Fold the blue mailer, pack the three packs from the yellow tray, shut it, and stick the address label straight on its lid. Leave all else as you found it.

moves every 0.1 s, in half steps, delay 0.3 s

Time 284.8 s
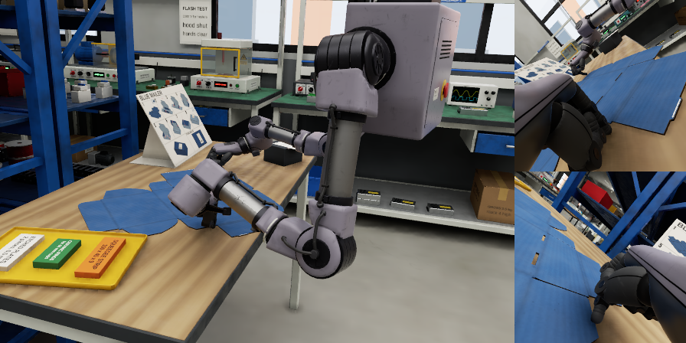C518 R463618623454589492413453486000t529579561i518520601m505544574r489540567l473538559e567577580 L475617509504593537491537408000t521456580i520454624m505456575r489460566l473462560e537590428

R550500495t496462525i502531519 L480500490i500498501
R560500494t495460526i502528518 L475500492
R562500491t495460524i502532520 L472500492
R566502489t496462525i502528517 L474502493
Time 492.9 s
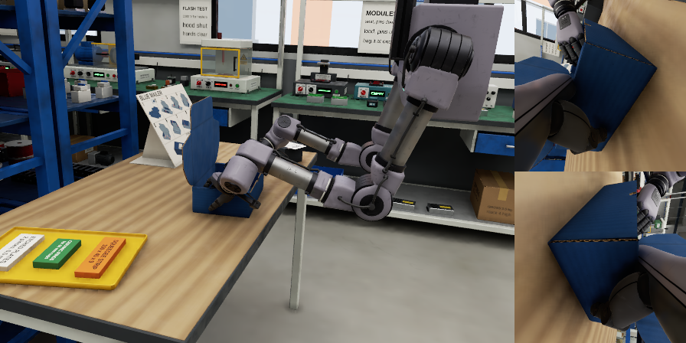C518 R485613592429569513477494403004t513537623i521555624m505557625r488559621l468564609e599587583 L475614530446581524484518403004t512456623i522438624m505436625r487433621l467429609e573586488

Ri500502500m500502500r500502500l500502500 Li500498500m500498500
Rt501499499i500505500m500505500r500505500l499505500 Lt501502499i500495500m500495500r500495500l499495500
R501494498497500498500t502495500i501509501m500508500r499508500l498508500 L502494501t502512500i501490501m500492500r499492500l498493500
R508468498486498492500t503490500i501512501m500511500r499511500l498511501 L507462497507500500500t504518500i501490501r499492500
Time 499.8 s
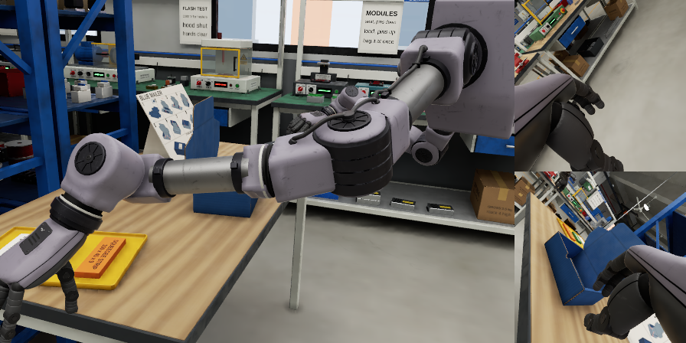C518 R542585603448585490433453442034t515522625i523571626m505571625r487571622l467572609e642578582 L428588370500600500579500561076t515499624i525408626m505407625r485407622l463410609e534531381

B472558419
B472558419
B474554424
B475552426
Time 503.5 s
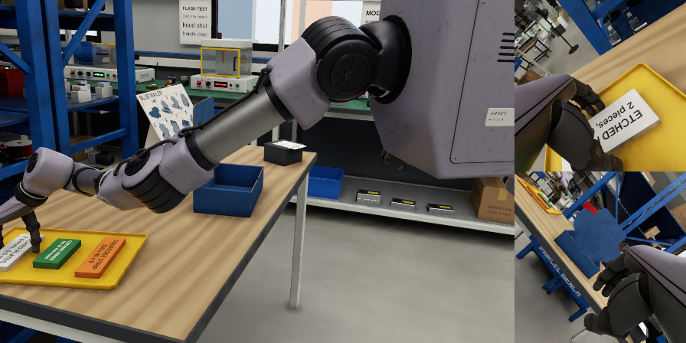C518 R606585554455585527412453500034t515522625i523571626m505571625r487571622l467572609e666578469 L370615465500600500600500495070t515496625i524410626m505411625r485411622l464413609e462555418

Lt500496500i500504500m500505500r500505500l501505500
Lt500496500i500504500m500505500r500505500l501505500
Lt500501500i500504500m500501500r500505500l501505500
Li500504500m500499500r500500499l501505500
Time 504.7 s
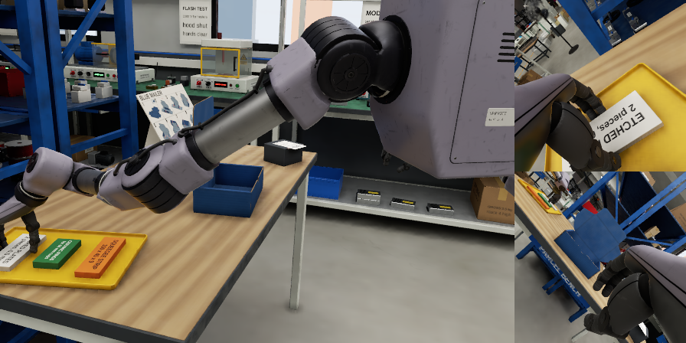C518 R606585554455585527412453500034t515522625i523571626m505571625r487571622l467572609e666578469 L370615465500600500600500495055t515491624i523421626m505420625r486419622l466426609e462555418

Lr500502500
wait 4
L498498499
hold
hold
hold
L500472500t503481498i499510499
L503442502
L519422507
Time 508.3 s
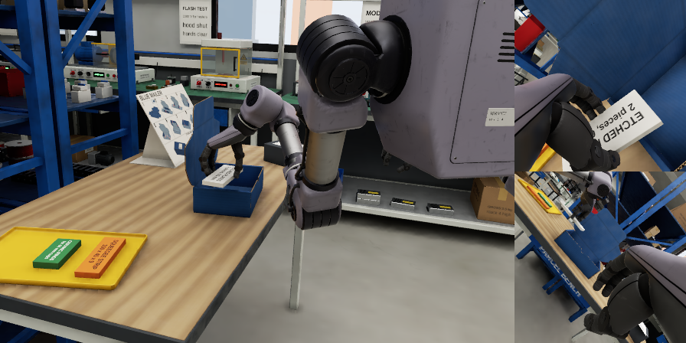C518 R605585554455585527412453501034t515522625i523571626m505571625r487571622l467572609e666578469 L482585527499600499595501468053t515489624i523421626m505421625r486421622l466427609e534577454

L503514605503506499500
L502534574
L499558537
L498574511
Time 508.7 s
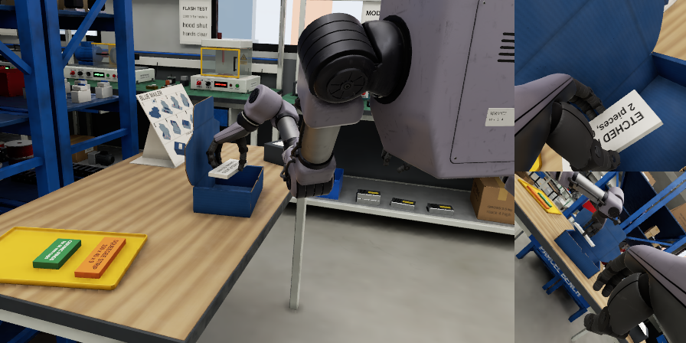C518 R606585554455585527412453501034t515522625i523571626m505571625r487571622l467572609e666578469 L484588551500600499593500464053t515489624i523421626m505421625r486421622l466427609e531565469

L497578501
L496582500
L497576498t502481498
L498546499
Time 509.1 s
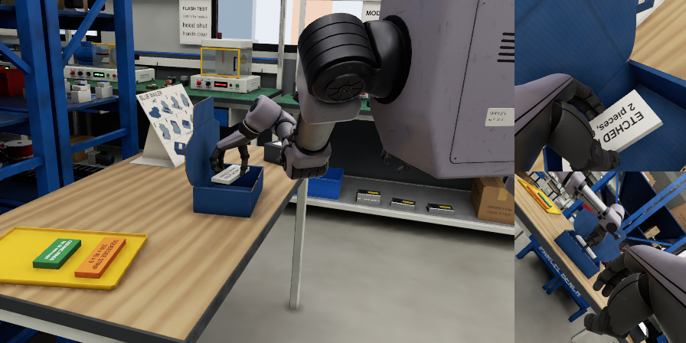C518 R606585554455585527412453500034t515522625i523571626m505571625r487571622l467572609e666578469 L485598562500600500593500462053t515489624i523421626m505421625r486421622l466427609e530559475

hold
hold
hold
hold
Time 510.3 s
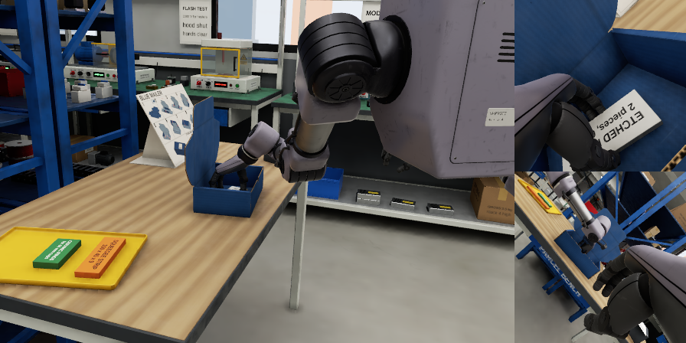C518 R606585554455585527412453500034t515522625i523571626m505571625r487571622l467572609e666578469 L484615562499600500592501462053t515489624i523421626m505421625r486421622l466427609e528561473

L501498498
hold
hold
hold
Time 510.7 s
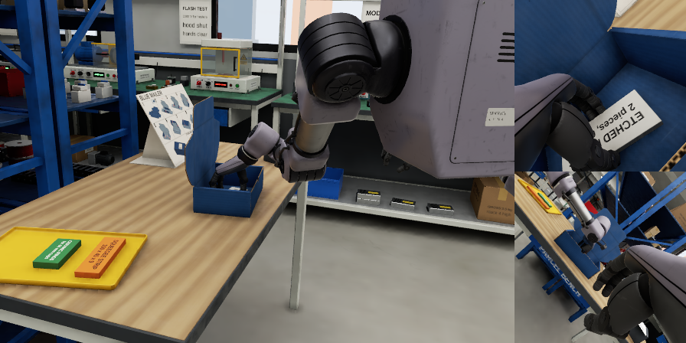C518 R606585554455585527412453500034t515522625i523571626m505571625r487571622l467572609e666578469 L484615562499600500592500462053t515489624i523421626m505421625r486421622l466427609e528561473

hold
Lt501490499i500505499m500503499r500501500
Lt500501500i500501500m500501500r500501500
Li500499500m500499500r500499500l500499500
hold
Lt500499500i500499500m500498500r500498500l500498500
Lt500501500i500499500r500498500l500498500
Lt500504500i501494500m500495500r499494500l499495500
Lt500508500i501491500m500491500r499491500l498489500
Lt500506500i501491500m500491500r499491500l497486499
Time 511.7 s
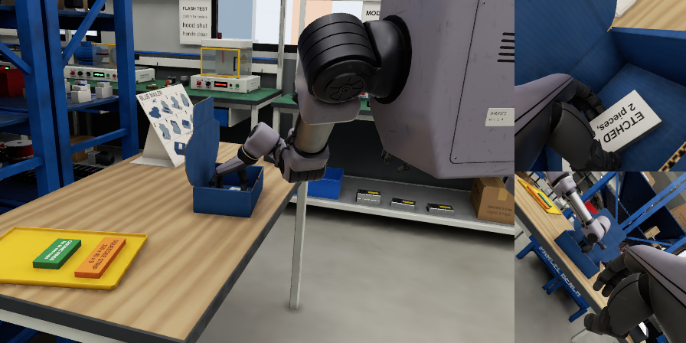C518 R606585554455585527412453500034t515522625i523571626m505571625r487571622l467572609e666578469 L484615562499600500592501462057t515491624i524420626m505419625r486420622l466425609e528561473

Lt500502500
Li500498500m500498500r500498500
hold
hold
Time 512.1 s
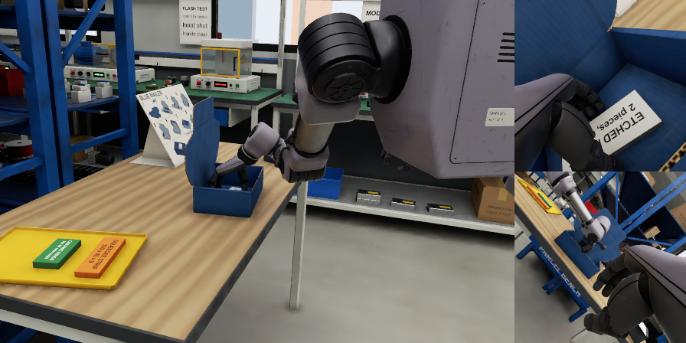C518 R606585554455585527412453500034t515522625i523571626m505571625r487571622l467572609e666578469 L484615562499600500592501462072t515498624i524410626m505410625r485410622l463412609e528561473

hold
L500470500
L499416502
L499382497501500498500
L499380486
L499410452498500499500
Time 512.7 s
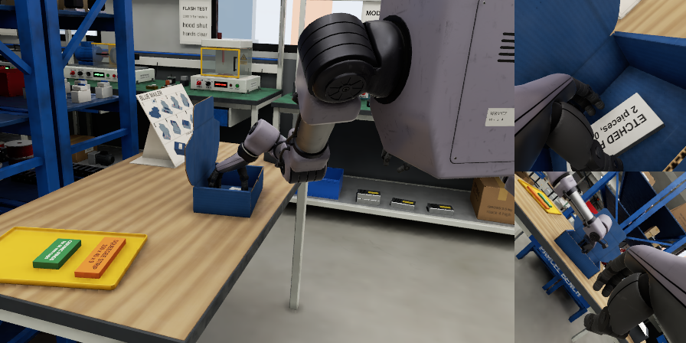C518 R606585554455585526412453500034t515522625i523571626m505571625r487571622l467572609e666578469 L484611562499600500592501462072t515497624i524409626m505409625r485409622l463410608e529561473

L495448405
L492482371
L491492361
L492490364
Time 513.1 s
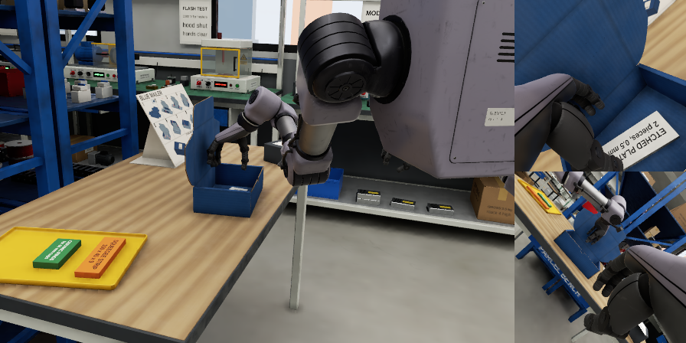C518 R605584555455585527412453500034t515522625i523571626m505571625r487571622l467572609e666578469 L484588555500600501592500462072t515497624i524409626m505409625r485409622l463410608e530562472

L491490365
L473492376
L438498401497498498500
L405500425498496499500
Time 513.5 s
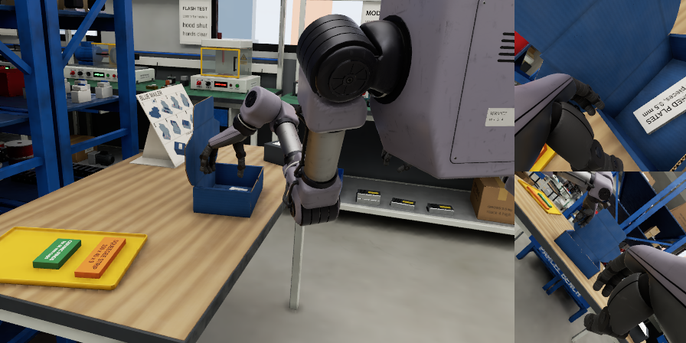C518 R606585554455585526412453500034t515522625i523571626m505571625r487571622l467572609e666578469 L482586526500600501592500462072t515497624i524409626m505409625r485409622l463410608e533577454

L382500440
L376502445497498501500
L376504445497496501500
L374504446
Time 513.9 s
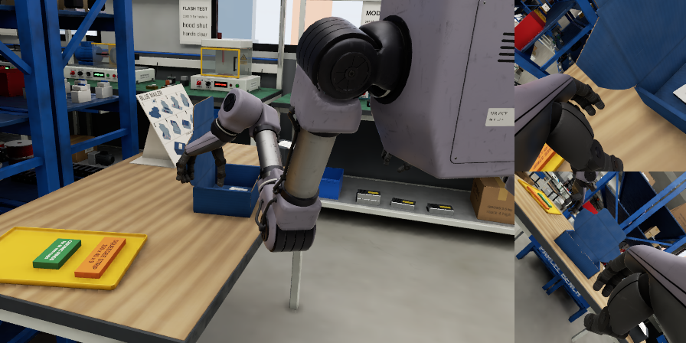C518 R606585554455585527412453500034t515522625i523571626m505571625r487571622l467572609e666578469 L467586507501600501593500463072t515497624i524409626m505409625r485409622l463410608e519584438

L374504449
L374504449502498501500
L375502447502496501500
L377502448
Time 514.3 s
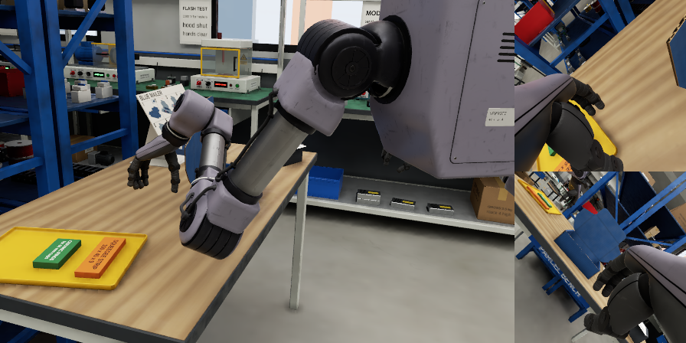C518 R606585554455585526412453500034t515522625i523571626m505571625r487571622l467572609e666578469 L441587495500600499594499465072t515497624i524409626m505409625r485409622l463410608e485576417

L376504450500496500500
L404502462
L455500482
L490502496502500501500
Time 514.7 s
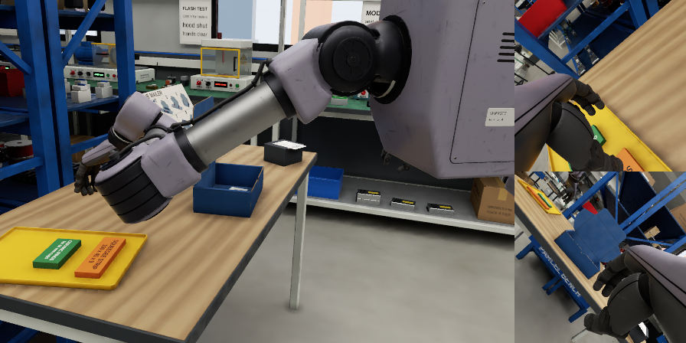C518 R605585554455585526412453500034t515522625i523571626m505571625r487571622l467572609e666578469 L414587484500600499594499467072t515497624i524409626m505409625r485409622l463410608e459551397

hold
hold
hold
hold
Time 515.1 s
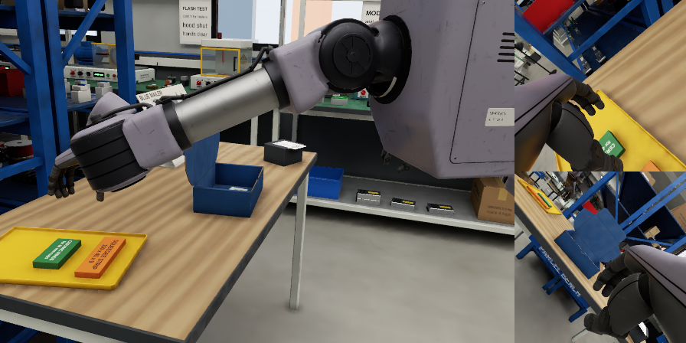C518 R606585554455585527412453500034t515522625i523571626m505571625r487571622l467572609e666578469 L404587480501600500595499468072t515497624i524409626m505409625r485409622l463410608e453538393

L500502500
hold
L500502500
hold
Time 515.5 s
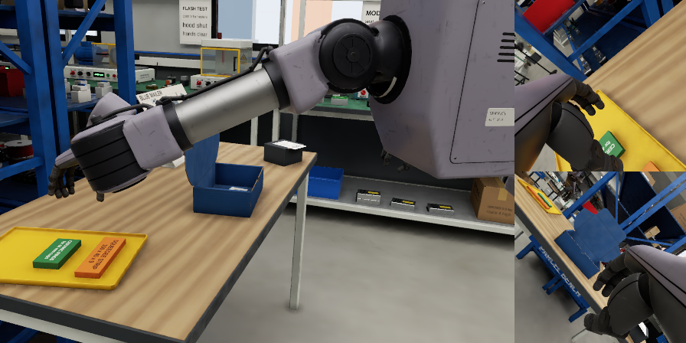C518 R606585554455585527412453500034t515522625i523571626m505571625r487571622l467572609e666578469 L404588480500600500595500468072t515497624i524409626m505409625r485409622l463410608e453538393

hold
B500499501
B503492509
B508479525
B514464541
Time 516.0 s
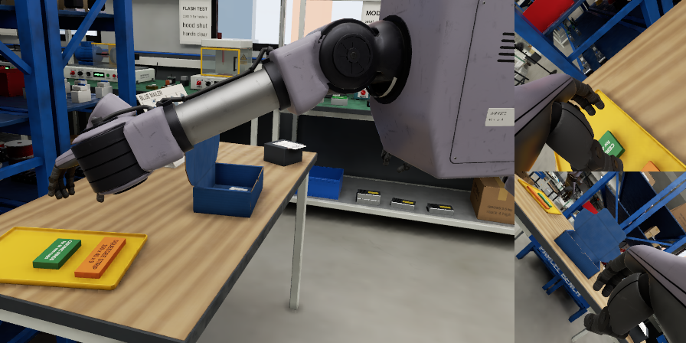C518 R606585554455585527412453500034t515522625i523571626m505571625r487571622l467572609e666578469 L404588480500600500595500468072t515497624i524409626m505409625r485409622l463410608e453539393

B519454552
B520450556
B519453554
B517459547
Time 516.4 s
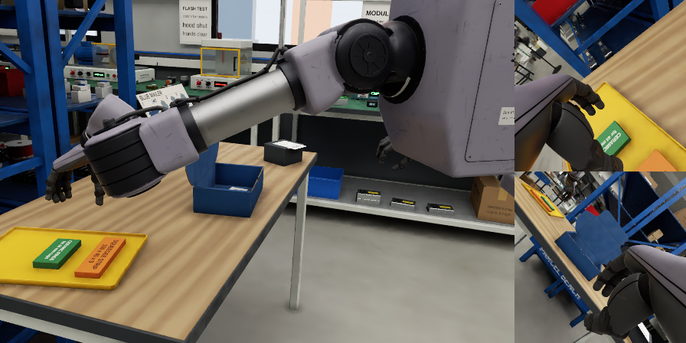C518 R602585560453585523412453495034t515522625i523571626m505571625r487571622l467572609e669578479 L407588472500600500597500474072t515497624i524409626m505409625r485409622l463410608e462538389

B512472533
B505486517
hold
hold
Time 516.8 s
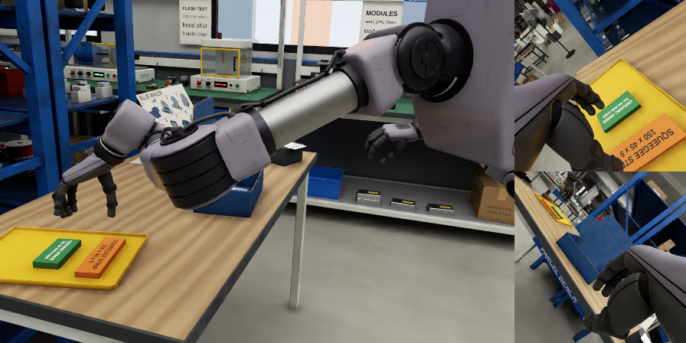C518 R597585574450585516414453481034t515522625i523571626m505571625r487571622l467572609e675578505 L418588457501600500599499490072t515497624i524409626m505409625r485409622l463410608e484538382

hold
hold
hold
hold
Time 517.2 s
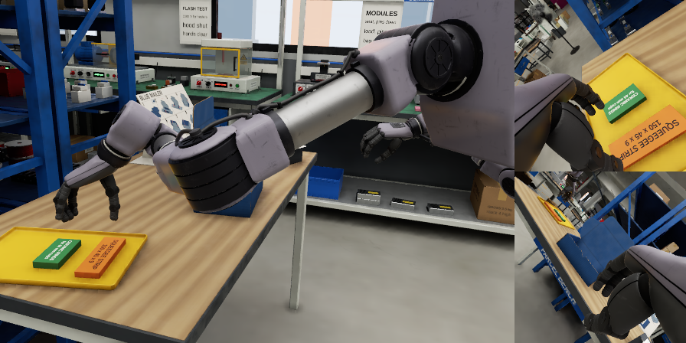C518 R595585576450585514415453478034t515522625i523571626m505571625r487571622l467572609e675578509 L419588453500600500600500493072t515497624i524409626m505409625r485409622l463410608e489539381

hold
hold
L500538516500498500500t500499500m500501500r500501500l501503501
L502574534t500497500i500504500m500503500r500503500
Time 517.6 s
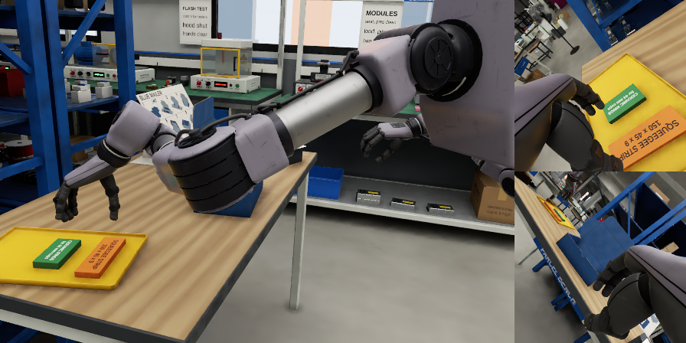C518 R595585576450585514414453478034t515522625i523571626m505571625r487571622l467572609e675578509 L419588454500600500600500493072t515497624i524409626m505409625r485409622l463410608e489539381

L510594548500498500500t500496500i500501500m500501500
L506590544t500499500m500501500r500501500
L502570527t500499500i500501500m500501500r500501500
L501548510t500494500i500503500m500502500
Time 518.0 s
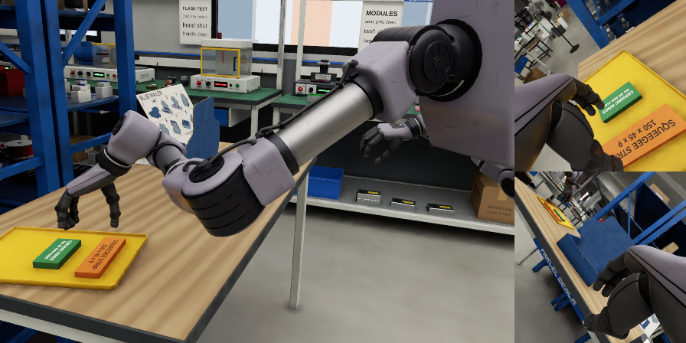C518 R595585576450585514414453478034t515522625i523571626m505571625r487571622l467572609e675578509 L419595457501600500600499494071t515496624i524410626m505410625r485410622l463412609e494553389

L500538500t500499500i500500499m500501500
L500534500502498501500i500501500
L500522500
L500508500
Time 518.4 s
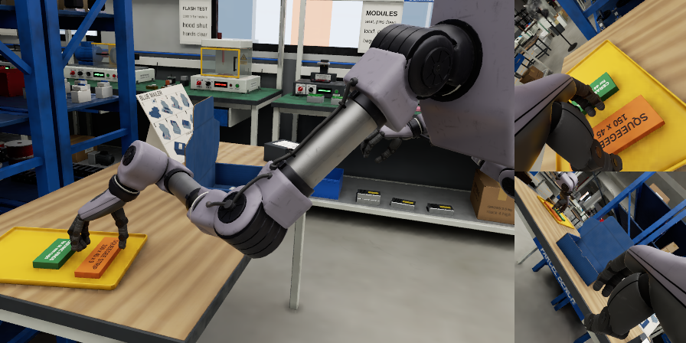C518 R595585576450585514414453478034t515522625i523571626m505571625r487571622l467572609e675578509 L420610463501600500600499494066t515493624i524412626m505412625r486412622l464413609e502566402

hold
hold
Lt500499500i500501500m500501500r500501500l500501500
Lt500496500i500504500m500505500r500505500l501505500
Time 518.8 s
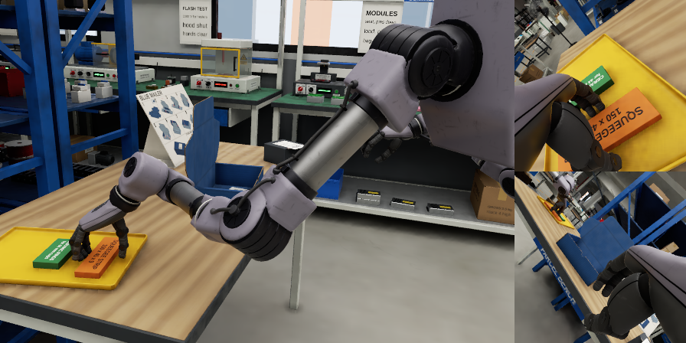C518 R595585576450585514414453478034t515522625i523571626m505571625r487571622l467572609e675578509 L420615463500600500600500495065t515493624i524413626m505412625r486412622l464413609e504568404

hold
Lt500496500i500504500m500505500r500505500l501504500
Lt500496500i500504500m500505500r500505500l501504500
Lt500496500i500505500m500505500r500505500l501504500
Lt500496500i500505500m500505500r500505500l501504500
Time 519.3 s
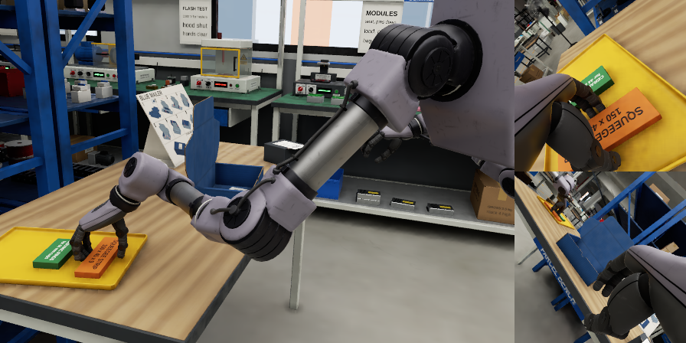C518 R595585576450585514414453478034t515522625i523571626m505571625r487571622l467572609e675578509 L420615463500600500600500495058t515490624i524417626m505417625r486417622l465418609e504568404

Lt500496500i500505500m500505500r500505500l501504500
Lt500501500i500505500m500501500r500505500l501504500
Lt500495499i500502499m500501499r500501500l501504500
Lt500487498i500504499m500502499r500501500
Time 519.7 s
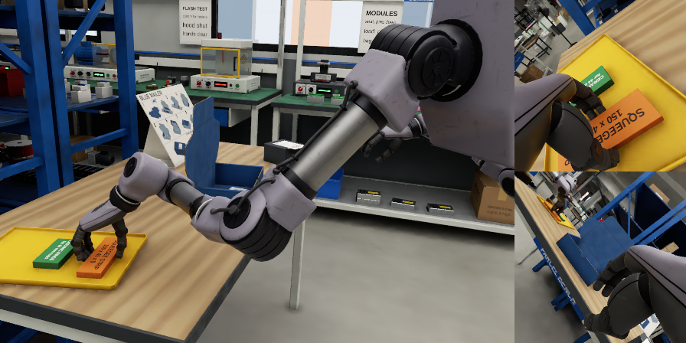C518 R595585576450585514414453478034t515522625i523571626m505571625r487571622l467572609e675578509 L420615463500600500600500495050t515487625i523422626m505422626r486422622l466422609e504568404

Lt501479497i500506499m500504499r500502499
Lt501482497i499508499
Lt501482498i499510499m500507499l500502500
Lr500502500
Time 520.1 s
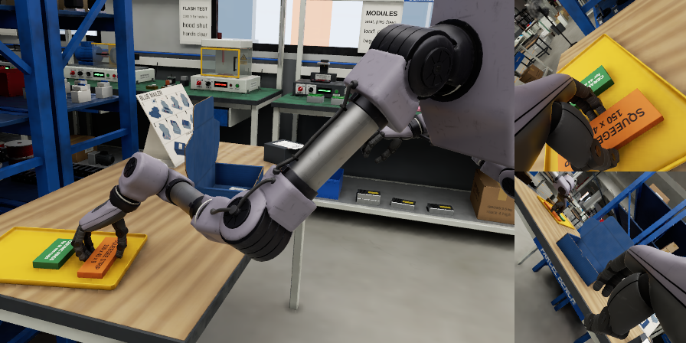C518 R595585576450585514414453478034t515522625i523571626m505571625r487571622l467572609e675578509 L420615463500600500600500495048t515486624i523423625m505423625r487423622l466427609e504568404

hold
Lt501482497
L500496500
L500476500
L499450502
L513426510497502501500
L534416525497506501500
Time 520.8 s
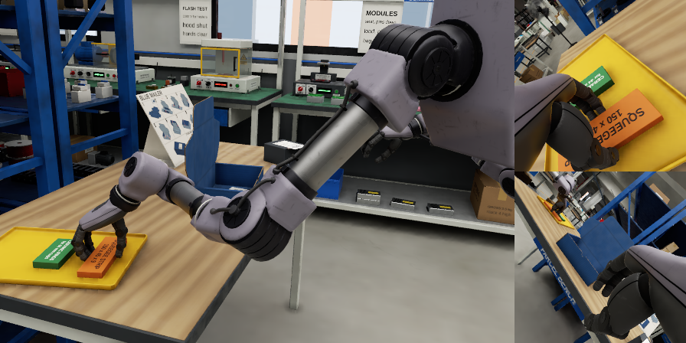C518 R595585576450585514414453478034t515522625i523571626m505571625r487571622l467572609e675578509 L420615463500600500600500495047t515485624i523423625m505423625r487423622l467428609e504568403

L567434548500508500500
L595460567501510498500
L609472579499512497500
L608474580499512497500
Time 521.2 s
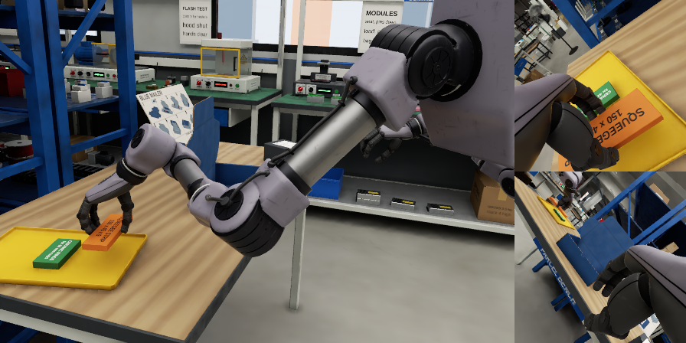C518 R595585576450585514414453478034t515522625i523571626m505571625r487571622l467572609e675578509 L425599467499600499600501492047t515485624i523423625m505423625r487423622l467428609e500565401

L608470580501512498500
L606472579500512500500
L606472579498512499500
L610472581499512497500
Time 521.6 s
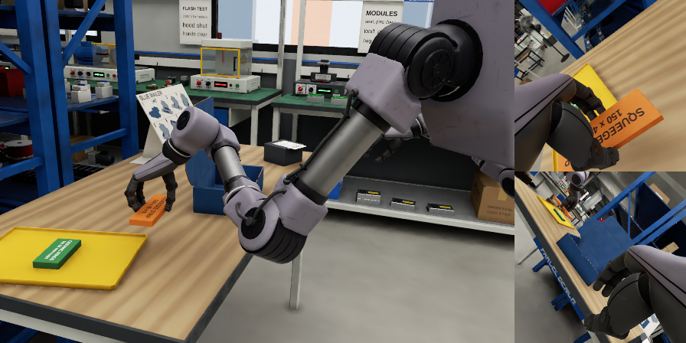C518 R595585576450585514414453478034t515522625i523571626m505571625r487571622l467572609e675578509 L448592483500600500599500484047t515485624i523423625m505423625r487423622l467428609e511575412

L603474582501512498500
L593478582500512500500
L561490591498510499500
L530502605498508499500
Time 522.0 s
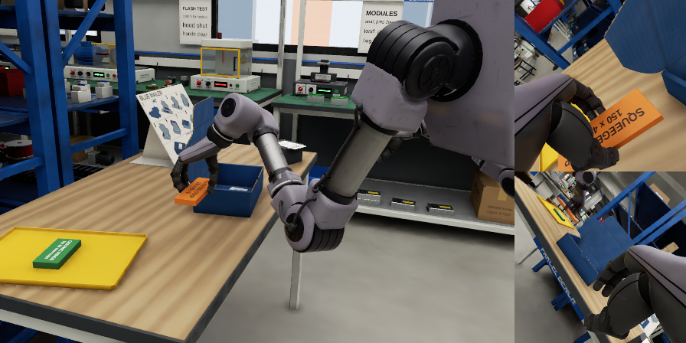C518 R595585576450585514414453478034t515522625i523571626m505571625r487571622l467572609e675578509 L471586500500600500597500476047t515485624i523423625m505423625r487423622l467428609e532583436

L508510613500506500500
L507512612503506499500
L508512610503506499500
L508512610500506500500
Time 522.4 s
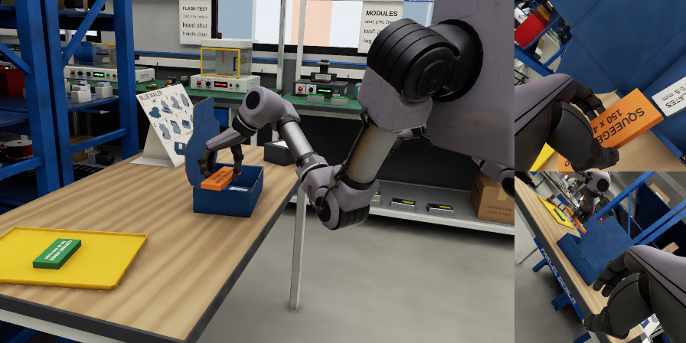C518 R595585576450585514414453478034t515522625i523571626m505571625r487571622l467572609e675578509 L482585520500600499595500469047t515485624i523423625m505423625r487423622l467428609e548579457

L506510609500506500500
L506512609502506501500
L504524589
L504542563503504499500
